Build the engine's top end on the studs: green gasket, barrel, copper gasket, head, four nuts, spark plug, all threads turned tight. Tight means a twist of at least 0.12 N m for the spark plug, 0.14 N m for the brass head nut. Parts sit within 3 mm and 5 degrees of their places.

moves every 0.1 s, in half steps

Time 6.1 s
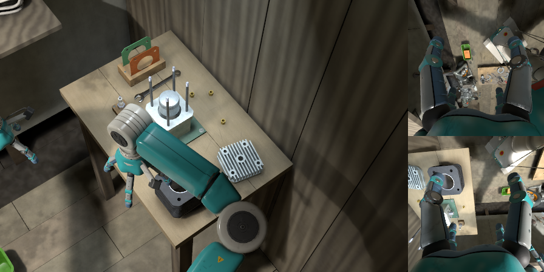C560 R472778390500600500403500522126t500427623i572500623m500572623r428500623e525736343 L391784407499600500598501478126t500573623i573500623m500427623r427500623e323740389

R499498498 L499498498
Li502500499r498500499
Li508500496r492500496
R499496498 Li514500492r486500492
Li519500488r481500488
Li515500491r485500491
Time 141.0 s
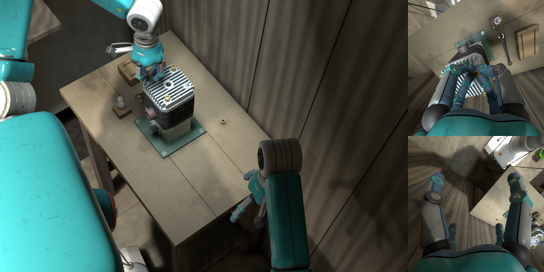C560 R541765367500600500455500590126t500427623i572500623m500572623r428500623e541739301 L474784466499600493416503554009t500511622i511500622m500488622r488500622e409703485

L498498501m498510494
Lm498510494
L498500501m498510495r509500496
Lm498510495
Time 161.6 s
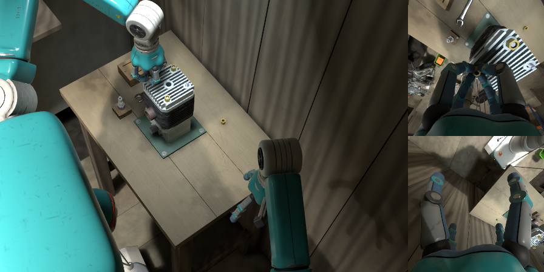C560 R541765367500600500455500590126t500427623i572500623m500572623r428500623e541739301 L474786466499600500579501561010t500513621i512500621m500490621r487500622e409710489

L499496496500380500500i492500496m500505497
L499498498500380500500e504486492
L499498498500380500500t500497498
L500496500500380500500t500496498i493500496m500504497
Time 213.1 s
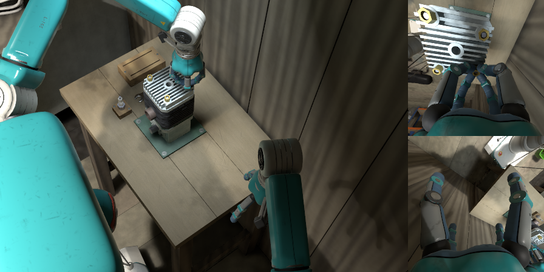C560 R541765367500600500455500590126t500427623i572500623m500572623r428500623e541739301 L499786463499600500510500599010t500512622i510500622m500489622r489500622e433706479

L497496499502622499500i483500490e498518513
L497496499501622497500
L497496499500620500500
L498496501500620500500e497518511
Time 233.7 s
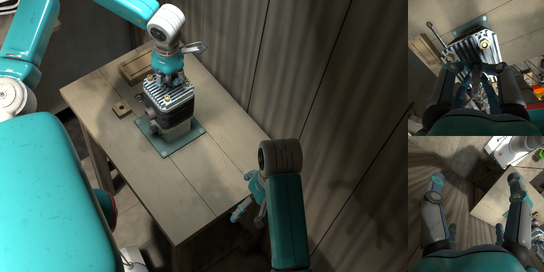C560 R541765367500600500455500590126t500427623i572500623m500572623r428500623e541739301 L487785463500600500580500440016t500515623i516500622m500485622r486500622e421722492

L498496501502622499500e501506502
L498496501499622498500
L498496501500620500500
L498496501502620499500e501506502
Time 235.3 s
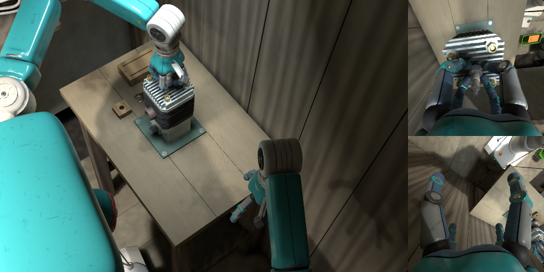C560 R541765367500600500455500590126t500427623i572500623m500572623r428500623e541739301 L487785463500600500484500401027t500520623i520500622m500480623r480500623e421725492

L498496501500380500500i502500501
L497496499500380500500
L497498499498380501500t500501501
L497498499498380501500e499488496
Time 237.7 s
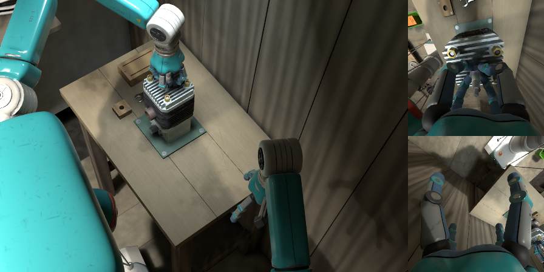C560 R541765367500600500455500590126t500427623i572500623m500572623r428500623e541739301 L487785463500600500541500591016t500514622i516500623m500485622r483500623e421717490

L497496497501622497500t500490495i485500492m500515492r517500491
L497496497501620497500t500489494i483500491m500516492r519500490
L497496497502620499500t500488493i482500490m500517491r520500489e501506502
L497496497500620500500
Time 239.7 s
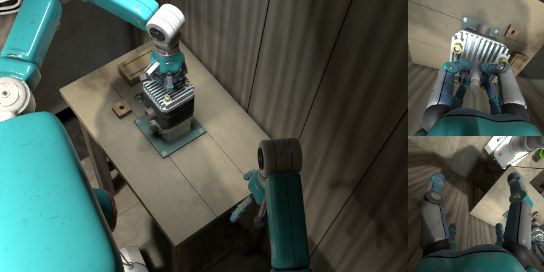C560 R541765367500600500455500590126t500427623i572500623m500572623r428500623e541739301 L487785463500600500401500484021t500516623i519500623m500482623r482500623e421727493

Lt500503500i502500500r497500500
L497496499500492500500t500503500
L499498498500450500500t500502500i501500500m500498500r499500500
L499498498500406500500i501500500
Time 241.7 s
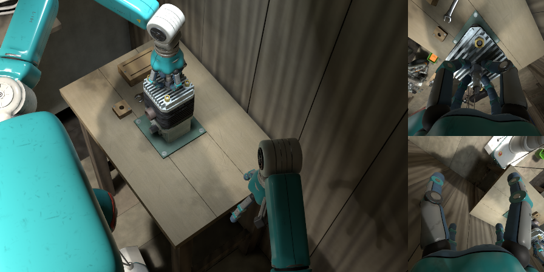C560 R541765367500600500455500590126t500427623i572500623m500572623r428500623e541739301 L486785463500600499575501567030t500522623i521500623m500479623r479500623e421719490

L499496498500380500500
L497498499500380500500
L498498501500378500500e500484494
L498496501500380500500t500496500i496500500m500503500r504500500
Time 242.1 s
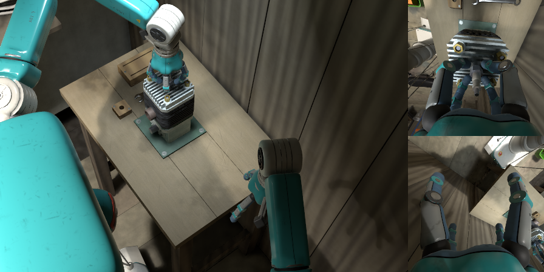C560 R541765367500600500455500590126t500427623i572500623m500572623r428500623e541739301 L487785463500600500494500600030t500522623i521500623m500479623r479500623e421716489

L499496498500380500500t500495500i495500500m500504500
L497498499498396501500t500495500r505500500
L498498501500478500500t500495500i495500500m500504500r505500500
L498498501500568500500t500498500i498500500m500502500r501500500
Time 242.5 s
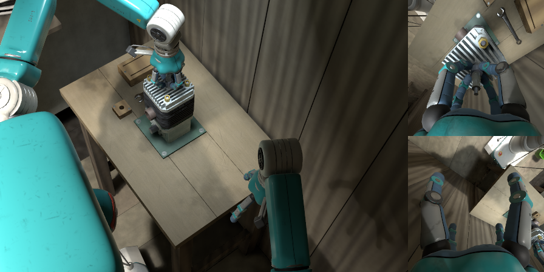C560 R541765367500600500455500590126t500427623i572500623m500572623r428500623e541739301 L487785463500600500439500580021t500516623i517500623m500482623r482500624e421715489

L497498499500612500500t500497498i494500497m500504498r506500497e499508504
L497498499500620500500t500493496i490500495m500510495r511500494
L497498499502620499500t500492495i488500493m500512493r513500493
L497496499502620499500i489500494m500512494
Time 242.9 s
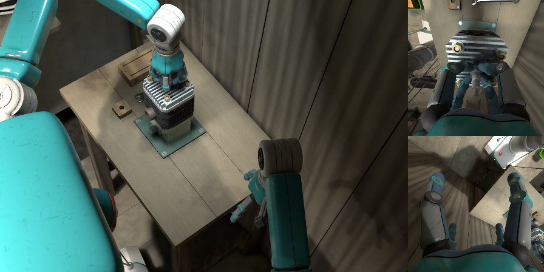C560 R541765367500600500455500590126t500427623i572500623m500572623r428500623e541739301 L487785463500600500520500598018t500515622i514500622m500484622r484500622e421717490

L497496499500620500500e501506502
L497496499500622500500i490500495m500511495
L497496499499622498500t500491496i488500494m500513494r514500493
L497496499499620498500t500490495i486500493m500514493r515500492
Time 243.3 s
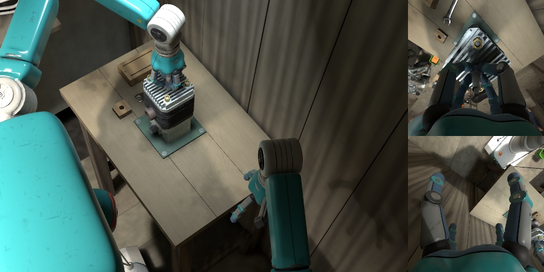C560 R541765367500600500455500590126t500427623i572500623m500572623r428500623e541739301 L487785463500600500589500545017t500515622i514500622m500484622r484500622e421719491

L497496497502620499500t500488494i484500491m500516491r517500491
L497496497502620499500e501506502
L497496497500620500500
L495496497500620500500t500489494
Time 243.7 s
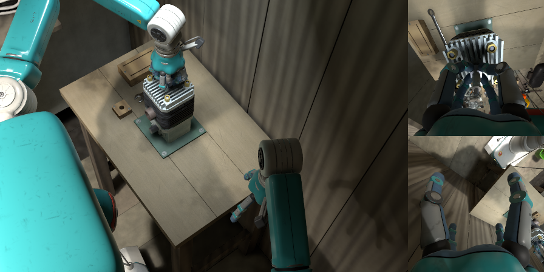C560 R541765367500600500455500590126t500427623i572500623m500572623r428500623e541739301 L487785463500600500591500459017t500515622i514500622m500485622r485500622e421722491

L495496497502622499500
L495496497502622499500e499506503
L495496497500620500500
L496496499500620500500
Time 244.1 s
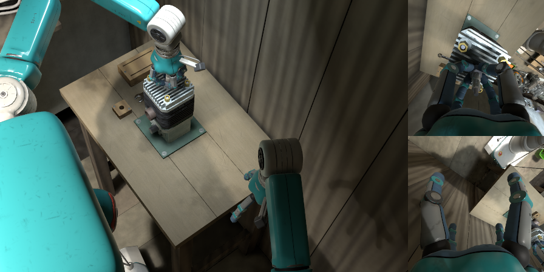C560 R541765367500600500455500590126t500427623i572500623m500572623r428500623e541739301 L487785463500600500524500403017t500515622i514500622m500485622r485500622e421724492

L496496499500620500500
L496496499502620499500e499506503
L496496499502620499500
L496496499502622499500t500491496i488500494m500512494r512500494
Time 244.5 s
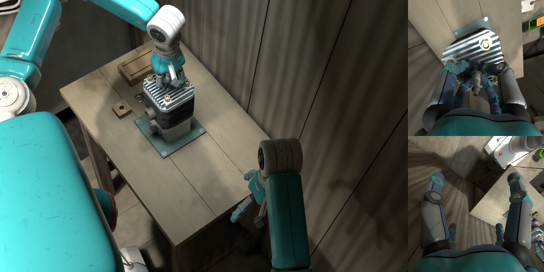C560 R541765367500600500455500590126t500427623i572500623m500572623r428500623e541739301 L487785463500600500440500420017t500515622i514500622m500485622r485500622e421726493

L496496499500620500500t500497499i496500498m500504498r504500498e501508502
L496496499500604500500t500501500i501500500m500499500r499500500
L496496501500522500500t500502500i502500500m500498500r498500500
L498496501500432500500t500504500i503500500m500498500r497500500
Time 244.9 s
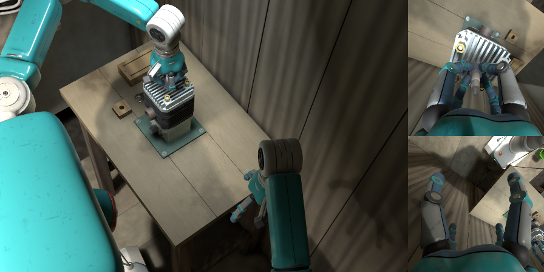C560 R541765367500600500455500590126t500427623i572500623m500572623r428500623e541739301 L487785463500600500405500468021t500516622i516500622m500482622r483500622e421728493

L497496499500388500500t500503500e501486496
L499496498500380500500
L498498501500380500500
L498498501500380500500
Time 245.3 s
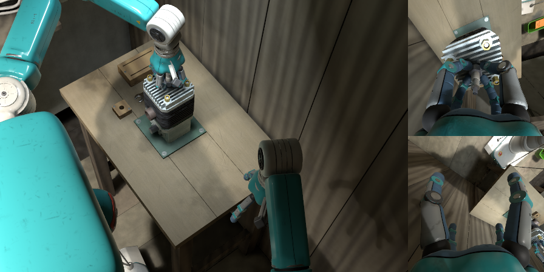C560 R541765367500600500455500590126t500427623i572500623m500572623r428500623e541739301 L487785463500600501462500407025t500519622i518500622m500481622r481500622e421725493

L497498499498380501500i501500500e501488496
L499498498498380501500t500501500i501500500r499500500
L497496499500378500500i501500500
L497496499500378500500m500499500
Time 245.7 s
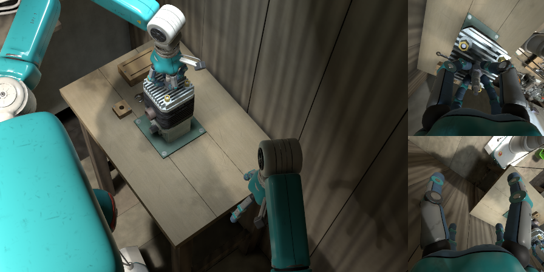C560 R541765367500600500455500590126t500427623i572500623m500572623r428500623e541739301 L487785463500600500549500413025t500520622i519500622m500481622r480500622e421723492

L497496499500380500500t500501501i502500501m500498501r499500501e499488496
L499498498500380500500t500501501
L500498500500380500500m500498501
L498498501500380500500t500501500r499500500
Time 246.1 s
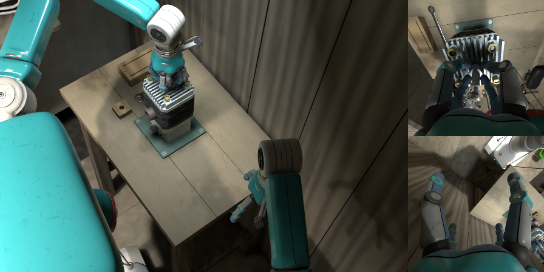C560 R541765367500600500455500590126t500427623i572500623m500572623r428500623e541739301 L487785463500600500599500484028t500521623i521500623m500479623r479500623e421721491

L497496499500380500500e499488496
L497496499500380500500
L499496498500380500500e498484494
L499498498500380500500
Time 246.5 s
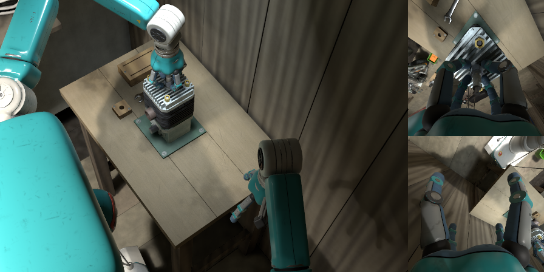C560 R541765367500600500455500590126t500427623i572500623m500572623r428500623e541739301 L487785463500600500574500567029t500522623i521500623m500479623r478500623e421719490

L499498498500380500500
L497498499499380498500
L498496501499380498500e498484494
L498496501498380501500t500496500i496500500m500504500r504500500
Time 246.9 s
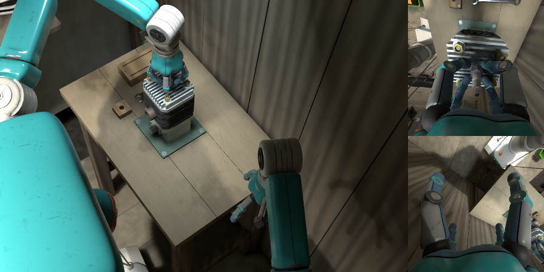C560 R541765367500600500455500590126t500427623i572500623m500572623r428500623e541739301 L487785463500600500494500600029t500522623i521500623m500479623r478500623e421716489

L499496498498380501500t500495500i495500500m500505500r505500500
L497498499500388500500t500495500i495500500m500505500r505500500
L498498501500430500500
L498498501500474500500t500496498i494500497m500507497r506500497
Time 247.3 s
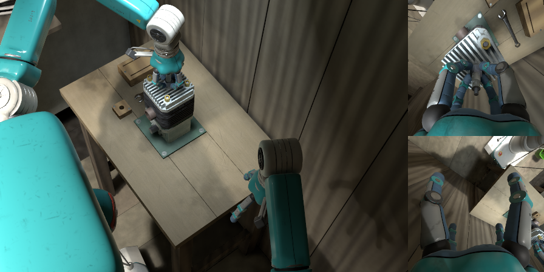C560 R541765367500600500455500590126t500427623i572500623m500572623r428500623e541739301 L487785463500600500428500570021t500517623i517500623m500482624r483500623e421714488

Lt500492495i487500493m500513493r513500493
Lt500492495i487500493m500514493r513500493
L497496499500508500500
L497496499500550500500t500494497m500512494
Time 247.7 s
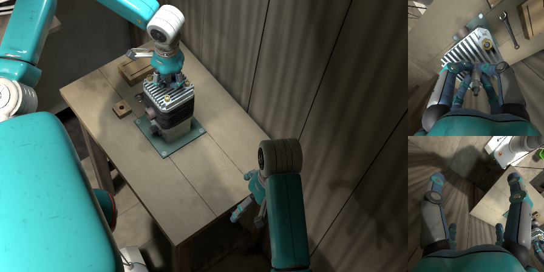C560 R541765367500600500455500590126t500427623i572500623m500572623r428500623e541739301 L487785463500600500428500570017t500515622i515500622m500484622r484500622e421715488

L497496499500594500500e499506503
L497494499500616500500
L497494499502620499500
L497496499502620499500t500493497i488500494m500513494r512500494
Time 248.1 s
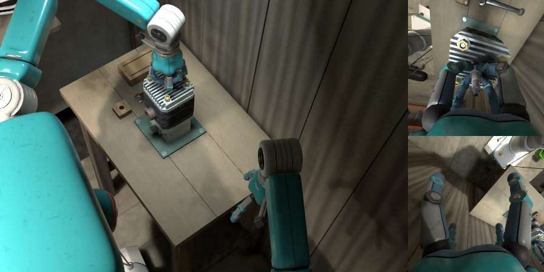C560 R541765367500600500455500590126t500427623i572500623m500572623r428500623e541739301 L487785463500600500498500600018t500515622i515500622m500484622r484500622e421717489

L497496499500620500500e499508504
L497494499500620500500
L497494499500620500500t500492496i487500493m500514493r513500493
L497494499502622499500
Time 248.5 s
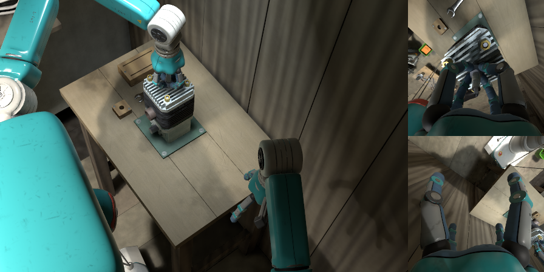C560 R541765367500600500455500590126t500427623i572500623m500572623r428500623e541739301 L487785463499600500577501564017t500515622i515500622m500485622r484500622e421719490

L497494499501622497500t500493497i489500495m500511494r511500495e499506503
L497494499500620500500
L497494499500620500500
L497496499500620500500t500492496i488500494m500512494r512500494
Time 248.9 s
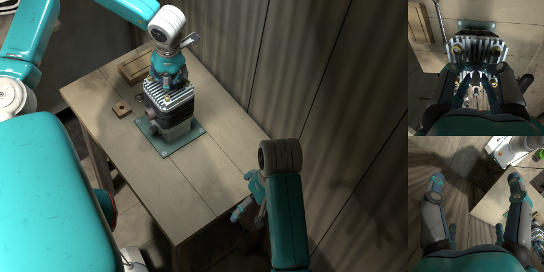C560 R541765367500600500455500590126t500427623i572500623m500572623r428500623e541739301 L487785463499600500598501480018t500515622i515500622m500484622r484500622e421722491

L496494499502620499500t500493496r511500494e499506503
L496494499502620499500t500492496r512500494
L496494499500620500500t500491495i486500492m500514492r514500493
L496494499500622500500t500490495i484500491m500516491r515500492
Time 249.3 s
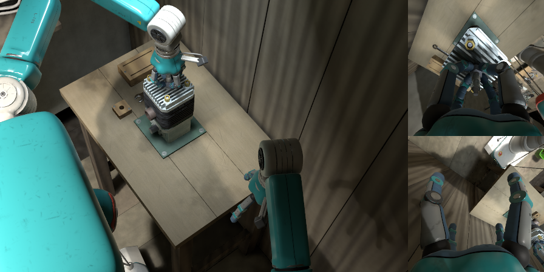C560 R541765367500600500455500590126t500427623i572500623m500572623r428500623e541739301 L487785463500600501546501411017t500515622i515500622m500484622r485500622e421724492

L496494499500622500500t500489494i483500490m500517490r516500491e497506503
L496494499500620500500
L496494499502620499500
L496494499502620499500e499506503
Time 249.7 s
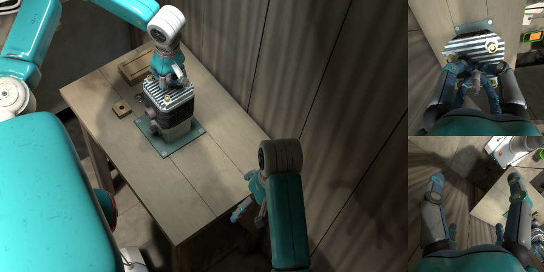C560 R541765367500600500455500590126t500427623i572500623m500572623r428500623e541739301 L487786463500600500459500409017t500515622i515500622m500485622r485500622e421726493

L496494499500620500500t500492496i487500493m500513493r512500494
L497494499500620500500t500497499i495500498m500505498r504500498
L497494499502604499500t500501500i501500500m500499500r499500500e502502499
L497494499500522500500t500502500i502500500m500498500r498500500
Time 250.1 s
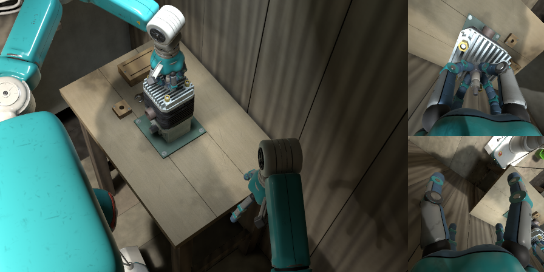C560 R541765367500600500455500590126t500427623i572500623m500572623r428500623e541739301 L487785463500600500404500471019t500516622i516500623m500483623r484500622e421727493

L497494499500432500500t500503500i503500500m500497500r497500500
L497496499500388500500t500503500
L497498499500380500500t500502500
L497498499498380501500e499486496
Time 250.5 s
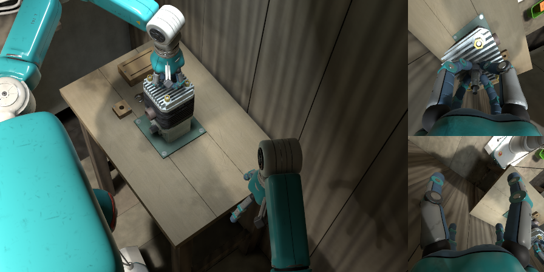C560 R541765367500600500455500590126t500427623i572500623m500572623r428500623e541739301 L487785463500600501443501418025t500519622i519500623m500481623r481500622e421726493

L498498501498380501500t500501500i502500500m500499500r499500500
L498496501500380500500
L497498499500380500500t500502500i502500500m500499500r498500500
L499498498500380500500m500499500
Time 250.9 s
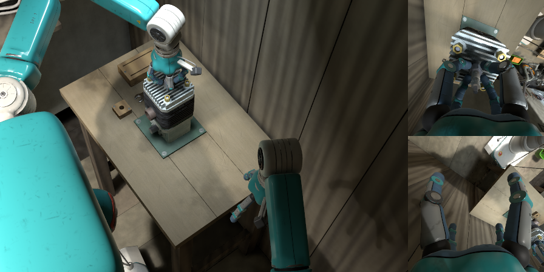C560 R541765367500600500455500590126t500427623i572500623m500572623r428500623e541739301 L487785463500600500528500404027t500520622i520500623m500480623r480500622e421724492

L499498498500380500500t500501501r498500501e499488496
L497496499500380500500t500501501
L497496499500380500500i501500501m500499501
L498496501500380500500m500499500
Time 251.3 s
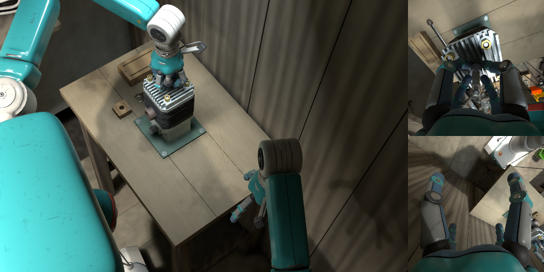C560 R541765367500600500455500590126t500427623i572500623m500572623r428500623e541739301 L486785463499600500592501462029t500522623i521500623m500479623r478500623e421722491

L500498500500380500500i501500500e499486496
L497498499500378500500
L499496498500380500500
L497498499500380500500
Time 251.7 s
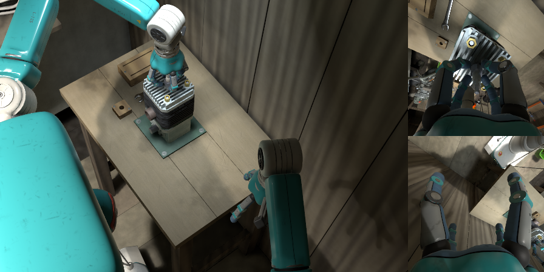C560 R541765367500600500455500590126t500427623i572500623m500572623r428500623e541739301 L487785463499600500587500548030t500522623i522500623m500479623r478500623e421720491

L497498499500380500500e498484494
L497496499500380500500
L499496498500380500500
L498498501500380500500
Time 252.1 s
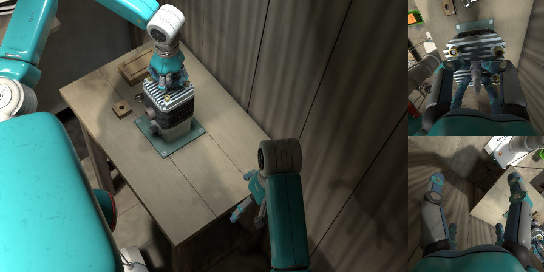C560 R541765367500600500455500590126t500427623i572500623m500572623r428500623e541739301 L486785463500600500517500599030t500522623i522500623m500478623r478500623e421717489

L498498501499380498500t500496500i496500500m500503500r505500500
L497496499499378498500t500495500m500504500e498486494
L499496498498388501500t500495500i496500500r505500500
L499496498498430501500t500496500i495500500m500504500r505500500
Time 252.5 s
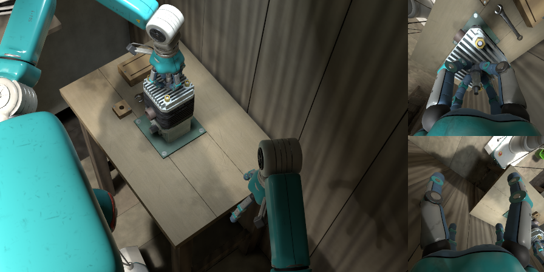C560 R541765367500600500455500590126t500427623i572500623m500572623r428500623e541739301 L487785463500600500435500576023t500517623i518500623m500481623r482500623e421714488

L498498501500474500500t500497500m500504500
Lt500495498i494500498m500506498r507500497
L497498499t500492495i490500494m500510494r512500493
L497498499500508500500t500490494i487500492m500514492r515500491
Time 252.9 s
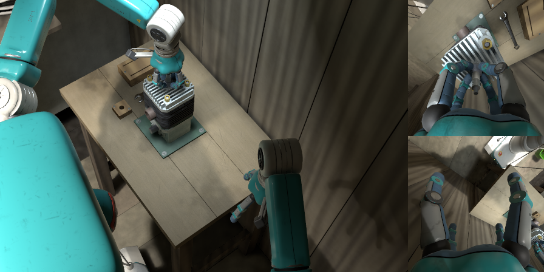C560 R541765367500600500455500590126t500427623i572500623m500572623r428500623e541739301 L487785463500600500427500568018t500515623i515500623m500484623r484500623e421714488

L497498499500546500500t500487493i483500490m500518490r520500488
L497496499502588499500i484500491r519500489
L497496499502608499500e499510504
L497496499500612500500
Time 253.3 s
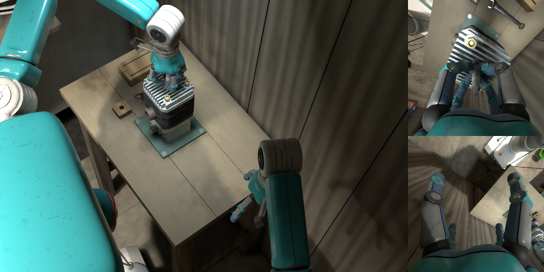C560 R541765367500600500455500590126t500427623i572500623m500572623r428500623e541739301 L487785463500600500472500596017t500514622i514500622m500484622r485500622e421716489

L497496499500612500500
L497496499502612499500t500487493i483500490m500518490r520500488e499504503
L497496499502614499500t500488493i484500491m500517490r519500489
L497494499502614499500t500487492i483500490m500518489r520500488
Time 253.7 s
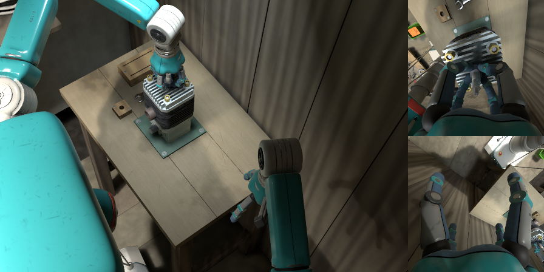C560 R541765367500600500455500590126t500427623i572500623m500572623r428500623e541739301 L487785463500600500553500585017t500515622i514500622m500485622r485500622e421718490

L497494499500612500500t500485491i480500488m500521488r523500486
L497494499500612500500t500483490i478500486m500523486r525500484
L497494499499612498500t500483489i477500485m500524484r526500482e497506503
L496494499501612497500t500484491i480500488m500521487r524500485
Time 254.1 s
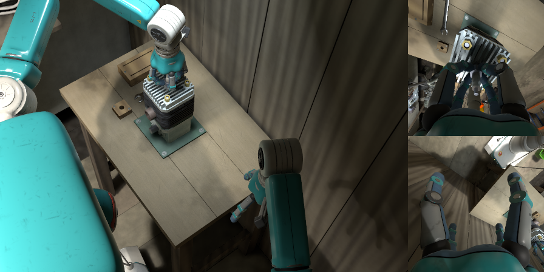C560 R541765367500600500455500590126t500427623i572500623m500572623r428500623e541739301 L487785463500600500598500517016t500514622i514500621m500485622r485500622e421721491

L495494497502612499500t500486492i482500489m500519489r522500487
L496494499502614499500t500484491i480500488m500521487r524500485
L496494499500614500500t500482489i477500485m500524485r526500483e499506503
L496494499502612499500
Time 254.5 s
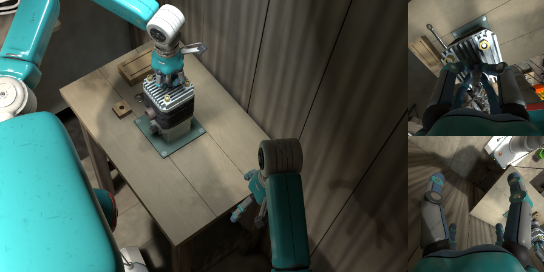C560 R541765367500600500455500590126t500427623i572500623m500572623r428500623e541739301 L487785463500600500579500438016t500515622i514500622m500485622r485500622e421723492

L496494499502612499500
L496494499502612499500
L496494499500612500500e501506502
L496494499500610500500
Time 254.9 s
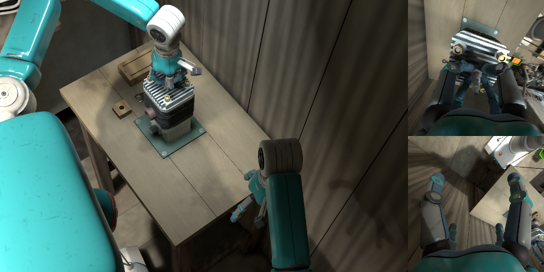C560 R541765367500600500455500590126t500427623i572500623m500572623r428500623e541739301 L487785463500600500507500400016t500514622i514500622m500485622r485500622e421725492

L496494499502590499500
L496494499502566499500
L496494499500556500500
L496494499500554500500
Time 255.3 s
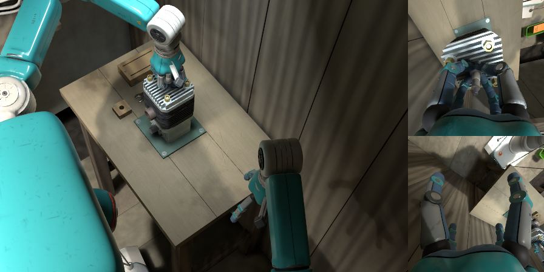C560 R541765367500600500455500590126t500427623i572500623m500572623r428500623e541739301 L487786463500600500453500412016t500514622i514500622m500485622r485500622e421726493

L497494499500554500500e500498500
L497494499502552499500
L496494499502540499500
L497496499500484500500
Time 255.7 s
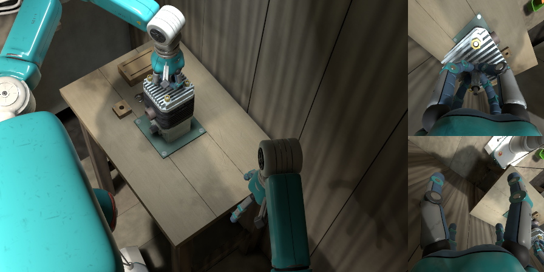C560 R541765367500600500455500590126t500427623i572500623m500572623r428500623e541739301 L487786463500600500425500434016t500514622i514500622m500485622r486500622e421726493

hold
hold
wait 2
Lt500490495i486500493m500514493r515500492
L497494499t500499500i499500500m500502500r502500500
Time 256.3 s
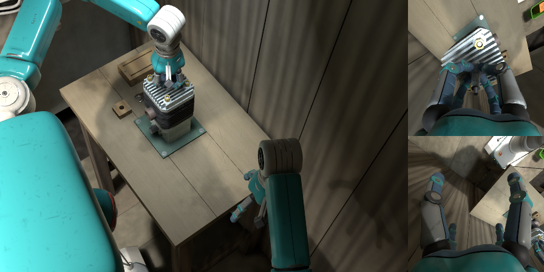C560 R541765367500600500455500590126t500427623i572500623m500572623r428500623e541739301 L487786463500600500434500425016t500514622i515500622m500485622r485500622e421726493

L497492499t500501500i501500500m500499500r499500500
L497488499t500502500i502500500m500498500r498500500
L497472499t500503499i503500499m500497499r497500499
L497454499t500508500i507500500m500493500r492500500
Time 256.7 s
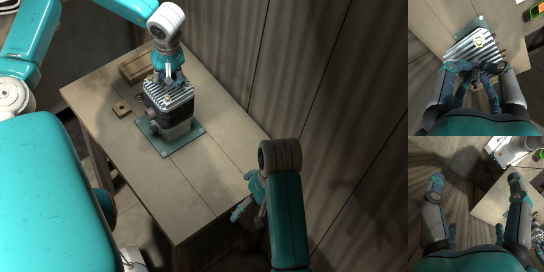C560 R541765367500600500455500590126t500427623i572500623m500572623r428500623e541739301 L487782463500600500435500424023t500518622i518500622m500482622r482500623e421726493

L497438499t500514500i514500500m500486500r486500500
L497428499t500512501i512500501m500488501
L497424499i509500501
L499426498
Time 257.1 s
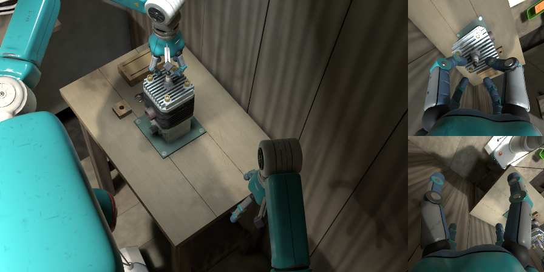C560 R541765367500600500455500590126t500427623i572500623m500572623r428500623e541739301 L487767463500600500435500424047t500530623i530500623m500470623r469500623e420721491

L499438498t500502500e501474489
L497450499t500501500m500499500
L497470499
hold
